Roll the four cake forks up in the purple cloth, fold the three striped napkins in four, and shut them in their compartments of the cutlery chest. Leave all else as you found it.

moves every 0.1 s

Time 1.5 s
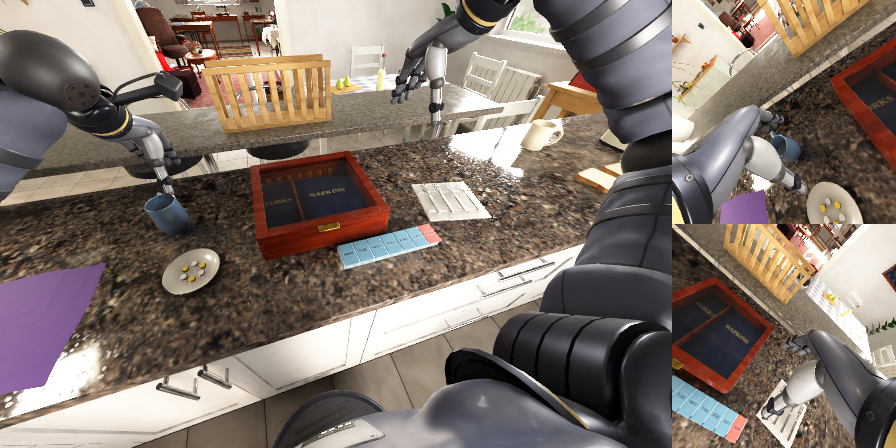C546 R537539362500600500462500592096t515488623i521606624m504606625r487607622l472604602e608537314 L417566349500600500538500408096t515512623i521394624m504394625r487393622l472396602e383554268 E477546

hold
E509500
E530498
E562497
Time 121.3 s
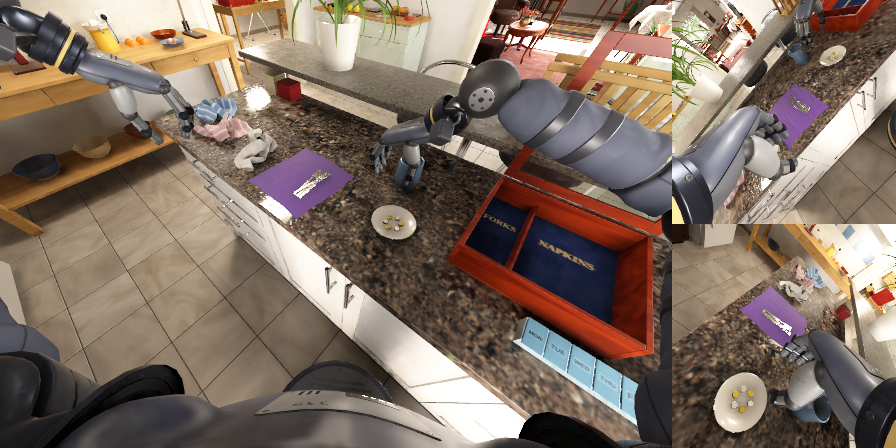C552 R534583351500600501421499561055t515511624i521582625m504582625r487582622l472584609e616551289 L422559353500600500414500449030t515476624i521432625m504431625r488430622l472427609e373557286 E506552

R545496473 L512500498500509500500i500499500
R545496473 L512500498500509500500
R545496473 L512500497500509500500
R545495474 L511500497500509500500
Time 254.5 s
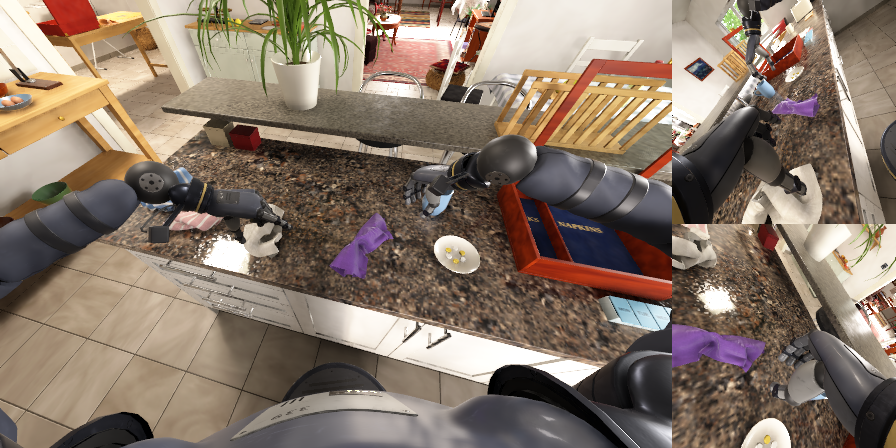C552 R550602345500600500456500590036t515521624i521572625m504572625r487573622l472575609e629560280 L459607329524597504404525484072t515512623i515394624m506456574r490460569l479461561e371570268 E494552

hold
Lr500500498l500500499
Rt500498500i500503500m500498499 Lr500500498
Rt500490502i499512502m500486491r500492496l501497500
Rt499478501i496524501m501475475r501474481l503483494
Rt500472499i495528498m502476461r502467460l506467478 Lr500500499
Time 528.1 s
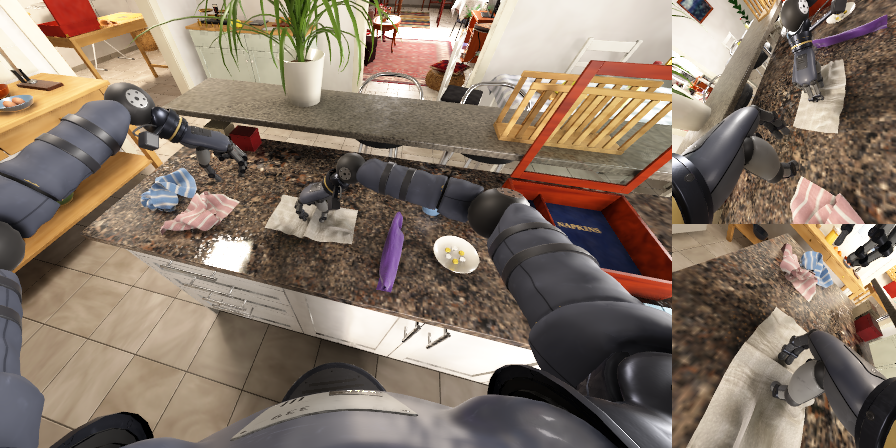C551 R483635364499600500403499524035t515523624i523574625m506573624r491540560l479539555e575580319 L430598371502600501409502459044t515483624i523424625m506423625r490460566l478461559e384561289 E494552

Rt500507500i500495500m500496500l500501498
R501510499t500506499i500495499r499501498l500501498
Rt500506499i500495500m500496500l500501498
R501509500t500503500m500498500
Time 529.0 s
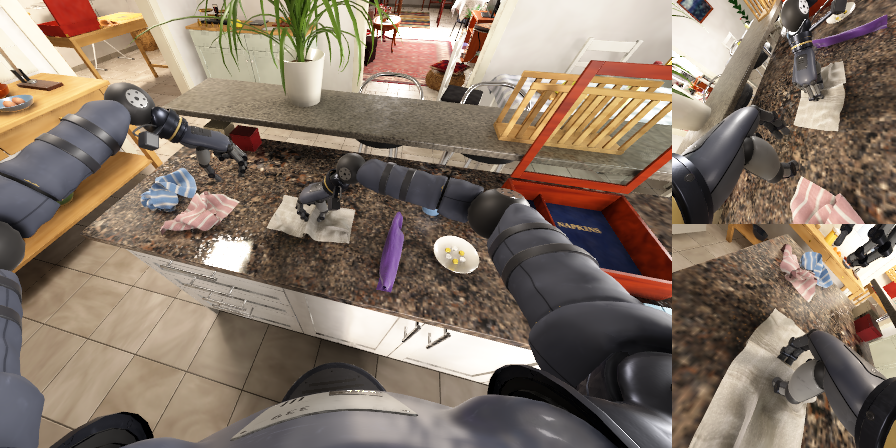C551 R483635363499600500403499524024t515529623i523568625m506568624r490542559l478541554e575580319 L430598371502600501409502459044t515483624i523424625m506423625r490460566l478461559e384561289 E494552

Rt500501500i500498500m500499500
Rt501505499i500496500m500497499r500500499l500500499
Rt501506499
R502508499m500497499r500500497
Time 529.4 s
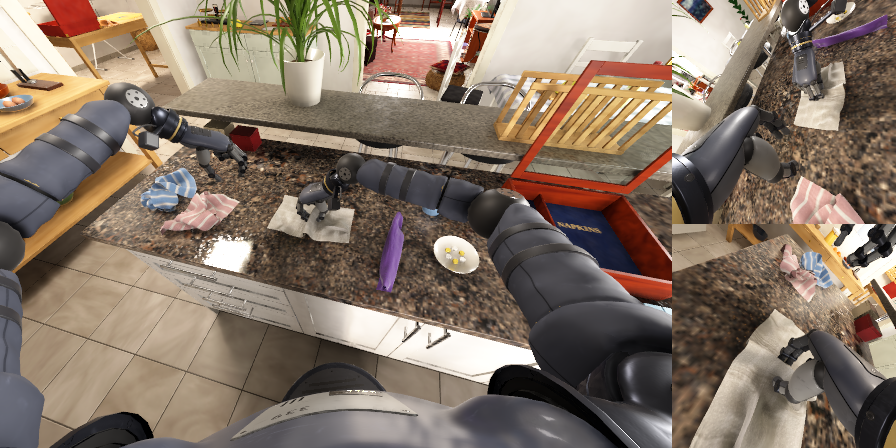C551 R483635363499600500403499524019t516531623i524566625m506565624r490541560l478540554e575580319 L430598371502600501409502459044t515483624i523424625m506423625r490460566l478461559e384561289 E494552

Rt500504500i500497500m500498500r500501497l500501498
Rt500503500i500497500m500498500
Ri500497500m500498500l500501498
R502508500t500503500i500496500m500497500r500501498l500501498
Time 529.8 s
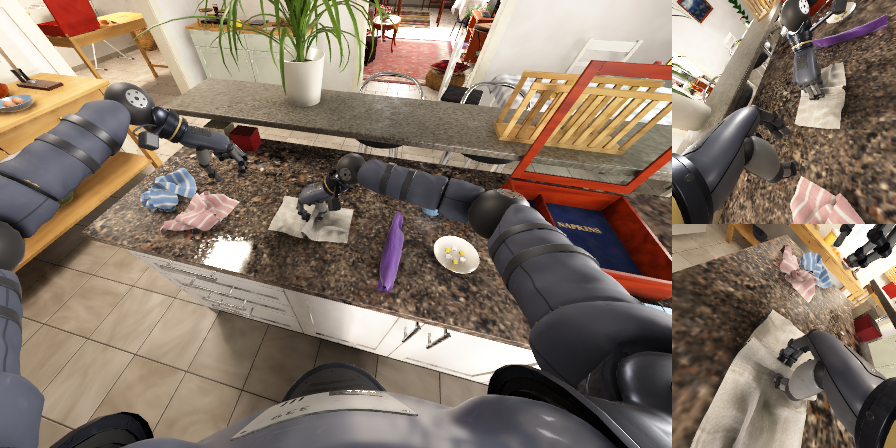C551 R483635363498600500403498524013t516535623i524563625m506563624r490542557l478541552e575580319 L430598371502600501409502459044t515483624i523424625m506423625r490460566l478461559e384561289 E494552

Rt500503499
Rt500503499i499496499m500498500
Rt500504499i499496499m500497499
hold
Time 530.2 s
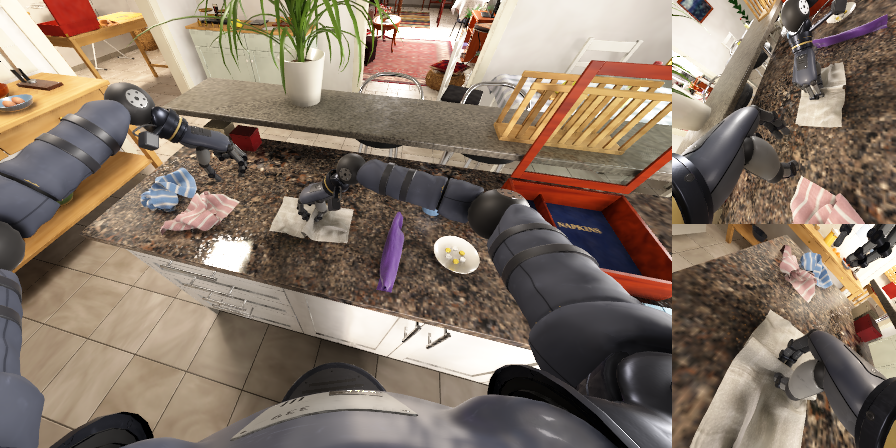C551 R483635363498600500403498524009t516537622i523561624m506561624r490543556l478542551e575580319 L430598371502600501409502459044t515483624i523424625m506423625r490460566l478461559e384561289 E494552

R503508499m500498500
hold
Rm500498500
Ri500497500
hold
hold
R502509499t500504499i500497499m500498499
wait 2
Ri500498500
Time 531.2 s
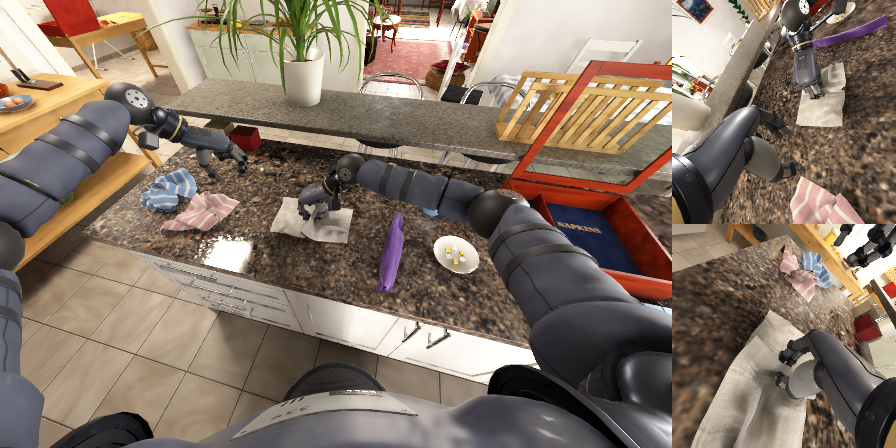C551 R483635363498600500403498524005t516538622i523558624m506558623r490543556l478542551e575580319 L430598371502600501409502459044t515483624i523424625m506423625r490460566l478461559e384561289 E494552

Rm500499500
hold
Rt500508498i499496499m500497499
Rt501510497i499495499m500496499
Rm499496499
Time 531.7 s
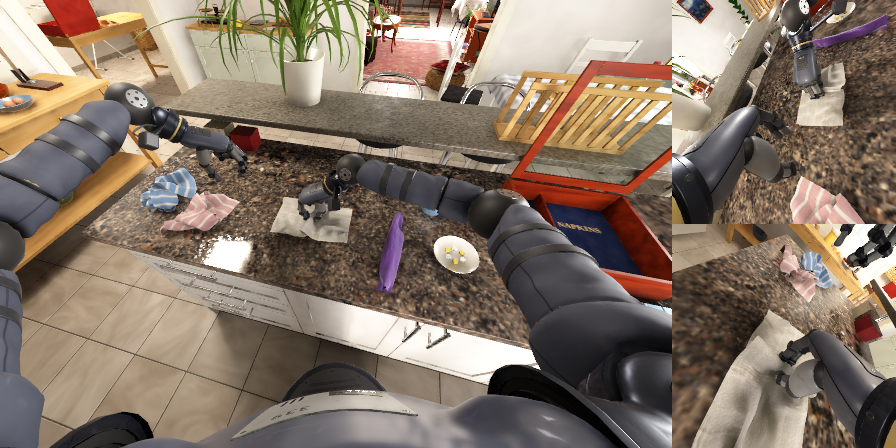C551 R483635363498600500403499524001t516541622i523556624m506557623r490543556l478542551e575580319 L430598371502600501409502459044t515483624i523424625m506423625r490460566l478461559e384561289 E494552

Rt501509497i500495499m499495498
R502508500
R502507500
R502505500
R502504499t500510497i499495499
R502501499
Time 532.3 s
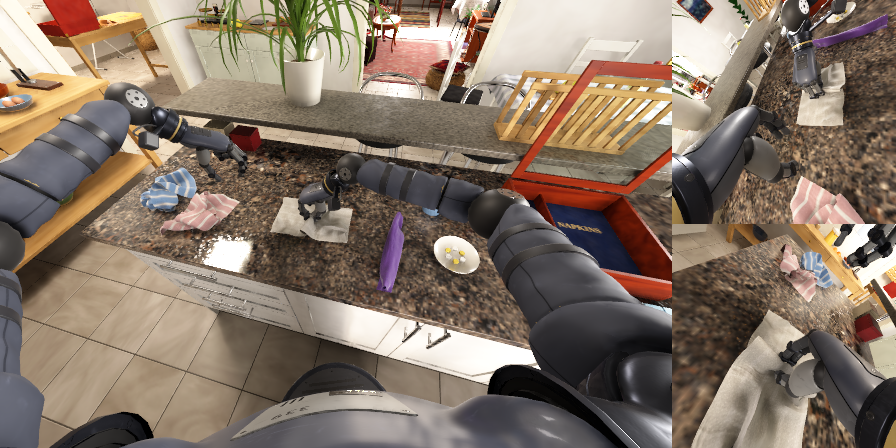C552 R483635363499600500403499524001t516541622i523556624m506557623r490543556l478542551e575580319 L430598371502600501409502459044t515483624i523424625m506423625r490460566l478461559e384561289 E494552

R502498500m500495498
R501495500t500510496i499494498m500494498
R500491500i499493498
R500487500t500511496
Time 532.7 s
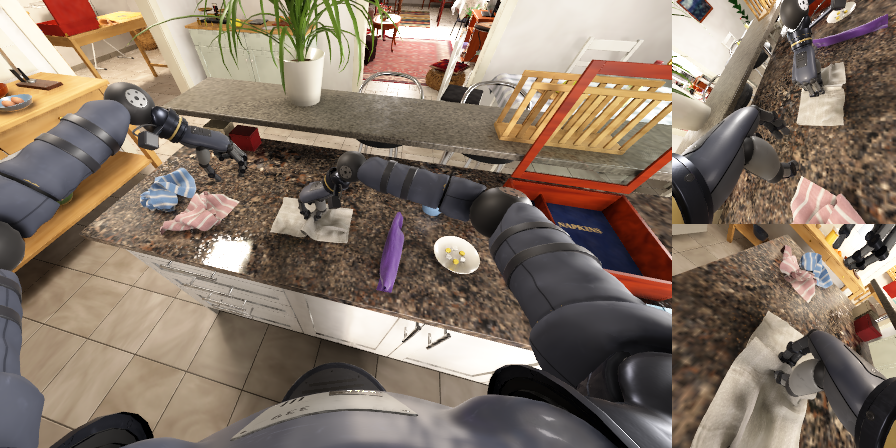C552 R484633363499600500403500524000t516541623i523556625m506555624r490543556l478542551e576579319 L430598371502600501409502459044t515483624i523424625m506423625r490460566l478461559e384561289 E494552

R500484500
R500482500m500495498
R500479500i499493497
R500482500m500494498
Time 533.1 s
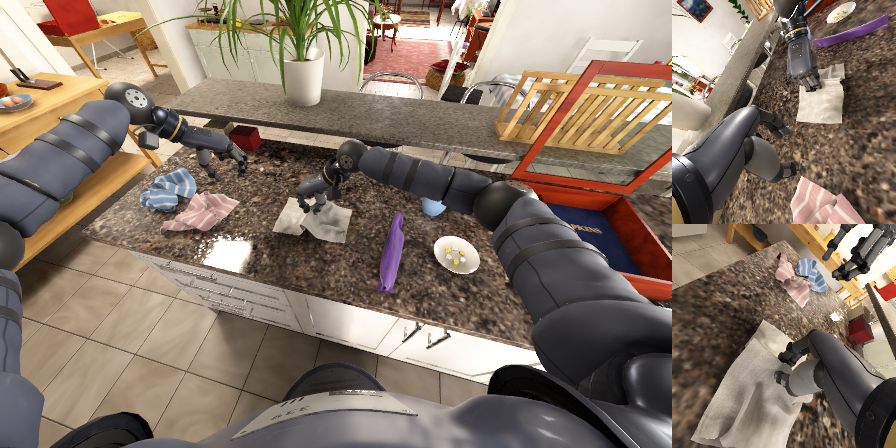C552 R484625363500600500403500524000t516541623i524556625m506555624r490543556l478542551e576575319 L430598371502600501409502459044t515483624i523424625m506423625r490460566l478461559e384561289 E494552

R500491499
hold
Rt500512495
hold
hold
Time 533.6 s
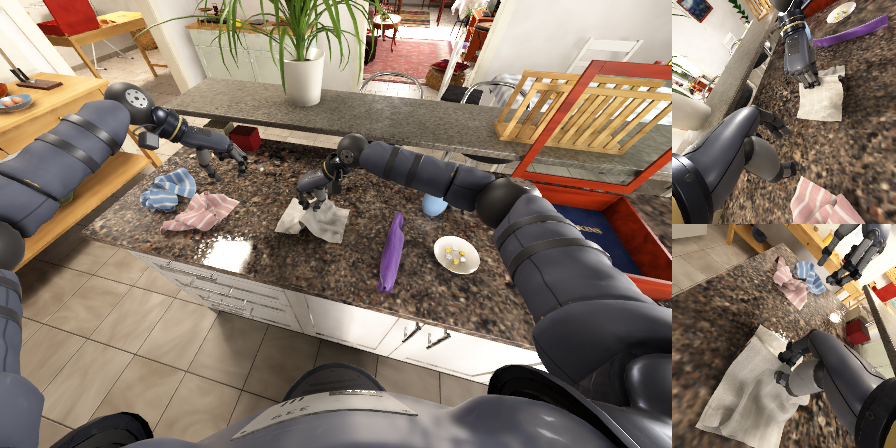C552 R484623363500600500403500524000t517540623i524556625m506555624r490543556l478542551e577574320 L430598371502600501409502459044t515483624i523424625m506423625r490460566l478461559e384561289 E494552

R499495500
R499489500
R499483500
R500479500
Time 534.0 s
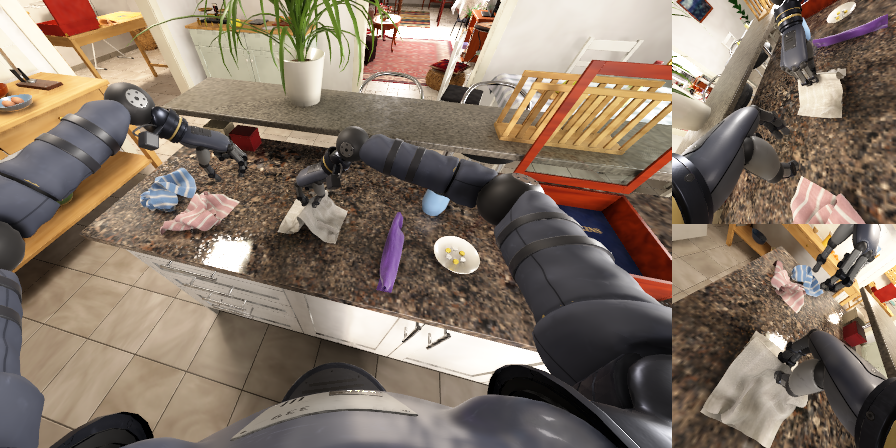C552 R483617363500600500403500524000t517540623i524556625m506555624r490543556l478542551e577573320 L430598371502600501409502459044t515483624i523424625m506423625r490460566l478461559e384561289 E494552

R500476500e501486503
R500476500501500501500e502485503
R499477500
R499476500
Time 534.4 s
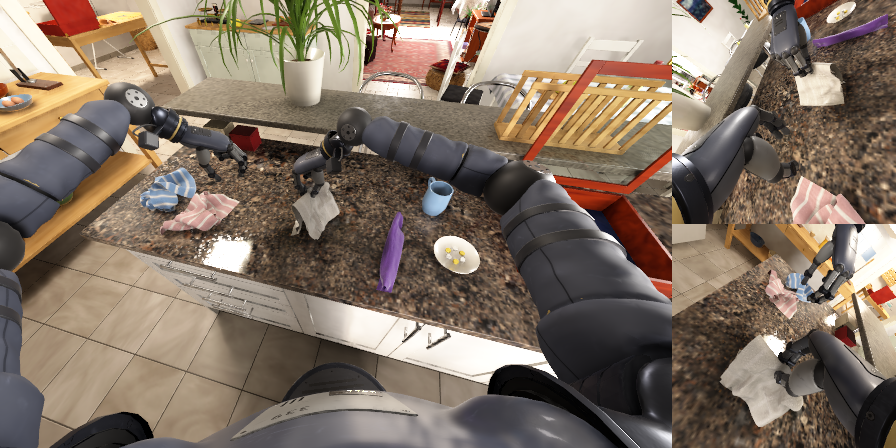C552 R483607363499600501403499524000t517540623i524556625m506555624r490543556l478542551e577567321 L430598371502600501409502459044t515483624i523424625m506423625r490460566l478461559e384561289 E494552

R499476500
R500477499
R503477499500502500500
R505478498500505501500
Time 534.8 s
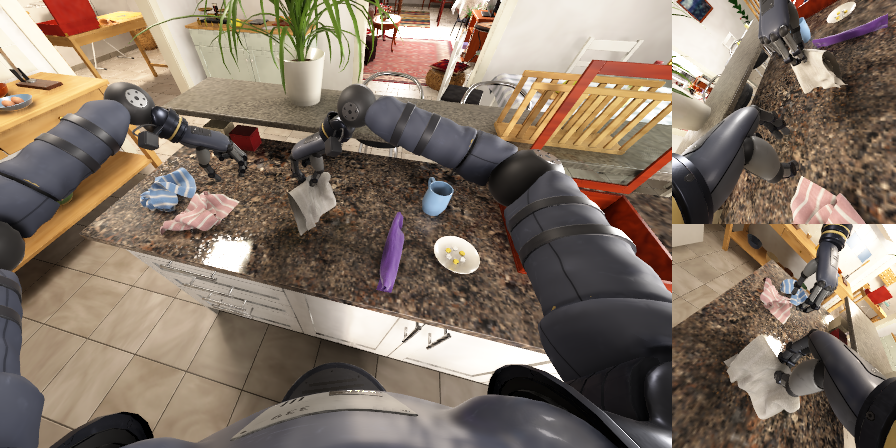C552 R484597363498600501403498526000t517540623i524556625m506555624r490543556l478542551e577562322 L430598371502600501409502459044t515483624i523424625m506423625r490460566l478461559e384561289 E494552

R507480496500508500500
R509481494500509500500
R509482493500510500500
R510483494500510500500
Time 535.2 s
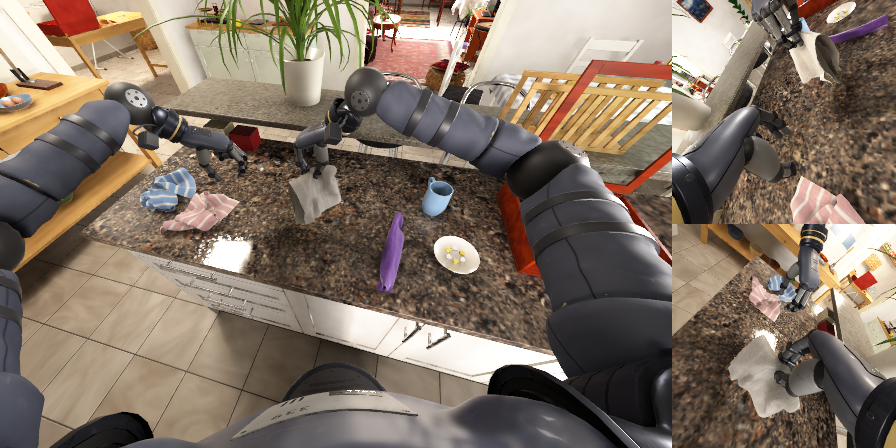C552 R487589360498600501408498539000t517540623i524556625m506555624r490543556l478542551e582558321 L430598371502600501409502459044t515483624i523424625m506423625r490460566l478461559e384561289 E494552

R510483494500510500500
R510482495500510500500e510485497
R509482494500509500500
R509483494500509500500
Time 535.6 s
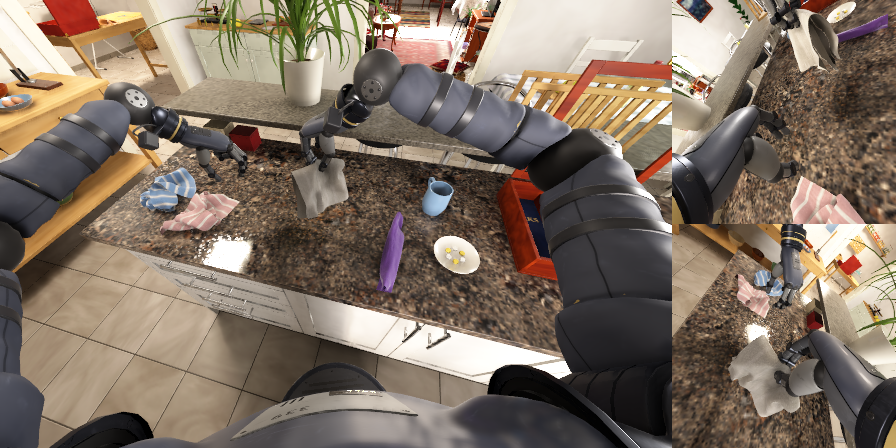C552 R491581358498600502415498552000t516540623i524556625m506555624r490543556l478542551e587552319 L430598371502600501409502459044t515483624i523424625m506423625r490460566l478461559e384561289 E494552

R507486495500508500500i498493498
R506490497500506500500
R503495499
hold
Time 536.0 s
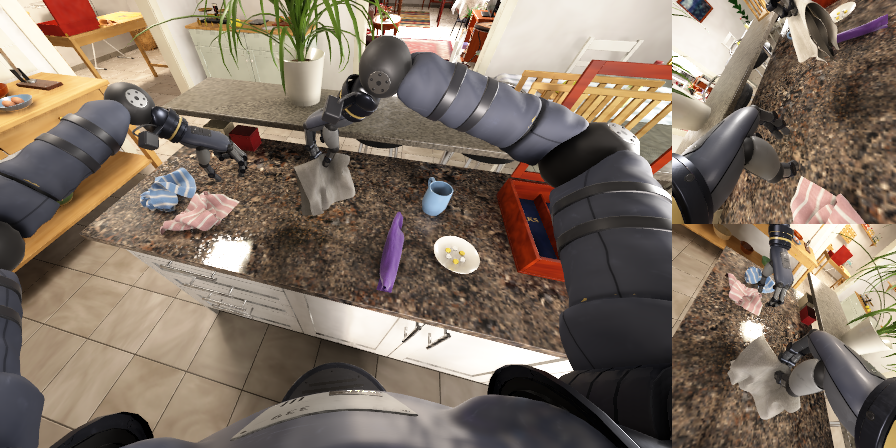C552 R493578357498600502419497558000t516540623i523556625m506555624r490543556l478542551e589550319 L430598371502600501409502459044t515483624i523424625m506423625r490460566l478461559e384561289 E494552

hold
Rt501513495
R500500499
Ri499492497
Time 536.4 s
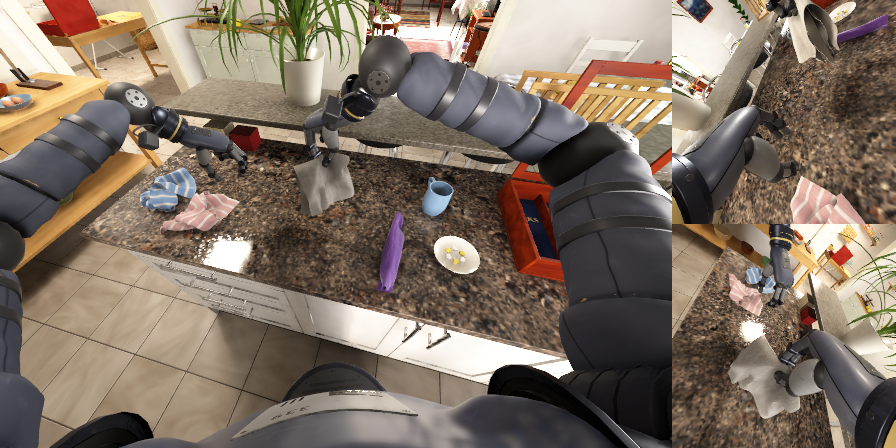C552 R493578357498600502419498558000t516540623i523556625m506555624r490543556l478542551e589550319 L430598371502600501409502459044t515483624i523424625m506423625r490460566l478461559e384561289 E494552

hold
hold
hold
hold
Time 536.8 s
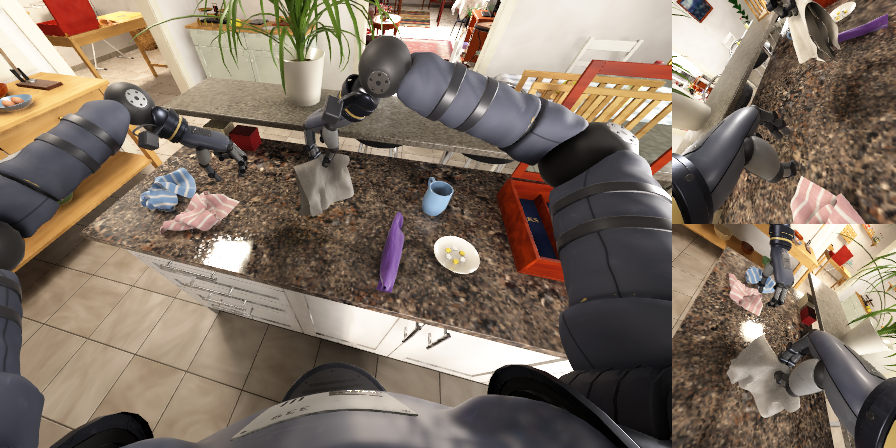C552 R493578357498600502419498558000t516540623i524555625m506555624r490543556l478542551e589550319 L430598371502600501409502459044t515483624i523424625m506423625r490460566l478461559e384561289 E494552

hold
hold
hold
hold
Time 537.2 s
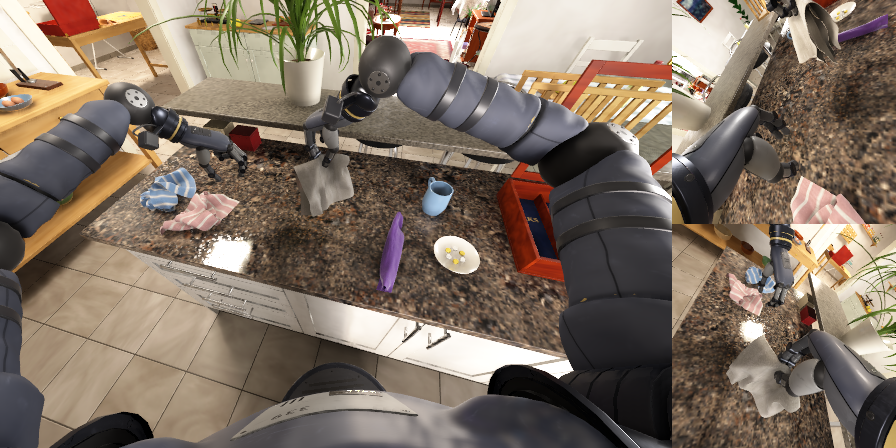C552 R493578357498600502419498558000t516540623i524555625m506555624r490543556l478542551e589550319 L430598371502600501409502459044t515483624i523424625m506423625r490460566l478461559e384561289 E494552

hold
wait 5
R507499498500502500500
R515499495500504500500
R524499492500506500500
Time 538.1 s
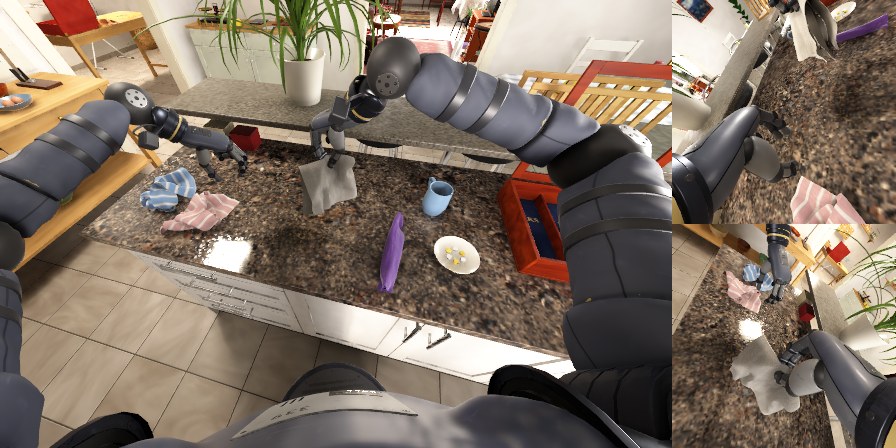C552 R498578355498600502421498561000t516540623i524555625m506555624r490543556l478542551e592550317 L430598371502600501409502459044t515483624i523424625m506423625r490460566l478461559e384561289 E494552

R531499491500507500500
R534499490500508500500
R533499490499508500500
R532499490499508499500
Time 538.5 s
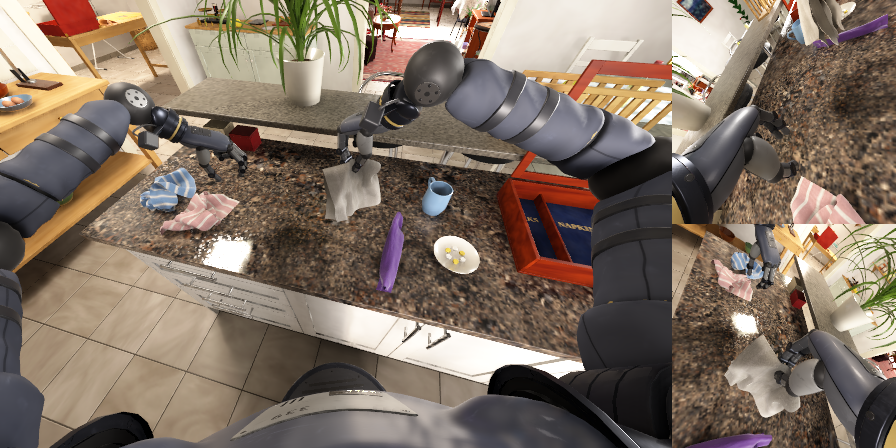C552 R512577351498600502429498570000t516540623i524555625m506555624r490543556l478542551e603550310 L430598371502600501409502459044t515483624i523424625m506423625r490460566l478461559e384561289 E494552

R533499490500508499500e526497480
R533498490500508500500e526497478
R533498489500508500500e525498477
R533499489499508500500e522499477
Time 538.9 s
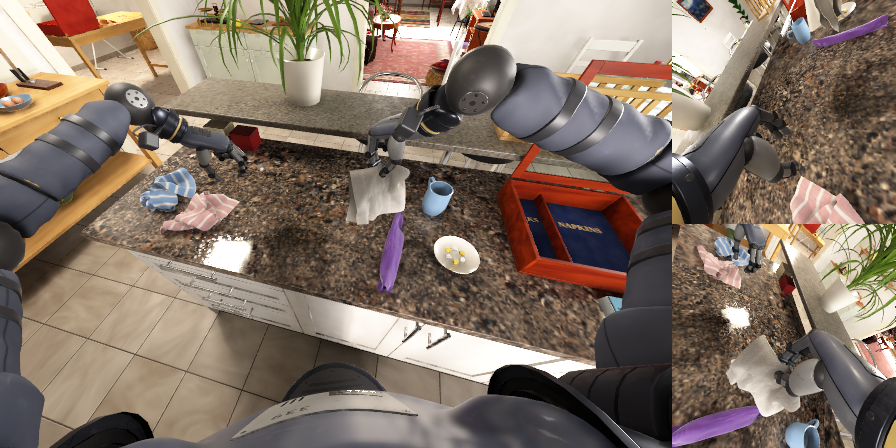C552 R526577347499600502438497578000t516540623i524555625m506555624r490543556l478542551e614549301 L430598371502600501409502459044t515483624i523424625m506423625r490460566l478461559e384561289 E494552

R533499490499508500500
R532499490500508499500
R532499490500509499500
R533499490500509500500
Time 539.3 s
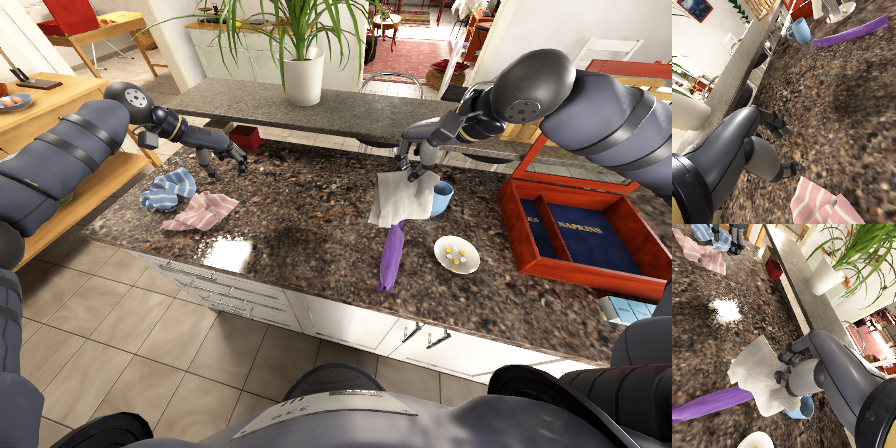C552 R540576342499600502449498586000t516540623i524555625m506555624r490543556l478542551e624549290 L430598371502600501409502459044t515483624i523424625m506423625r490460566l478461559e384561289 E494552

R533499490499508500500
R533499490499508500500
R533499490500508500500
R532499490500508500500
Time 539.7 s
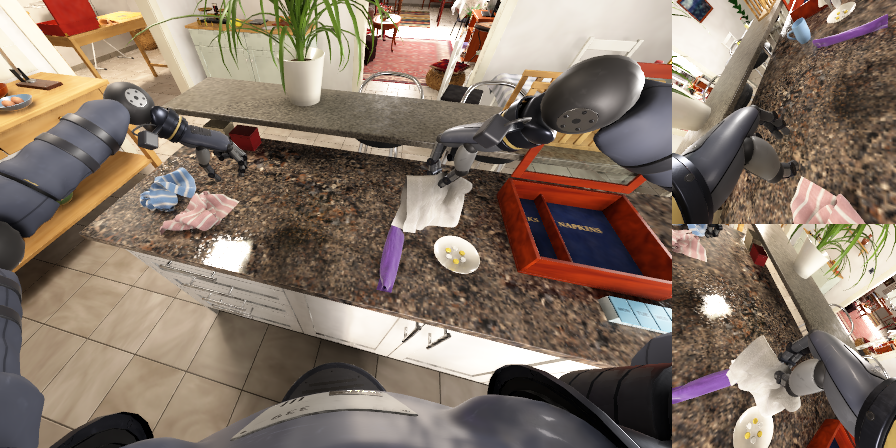C552 R555576338499600502460498591000t516540623i524555625m506555624r490543556l478542551e631550276 L430598371502600501409502459044t515483624i523424625m506423625r490460566l478461559e384561289 E494552

R532499490500508499500
R533499490500508499500
R533499490499508500500
R533499490499508500500
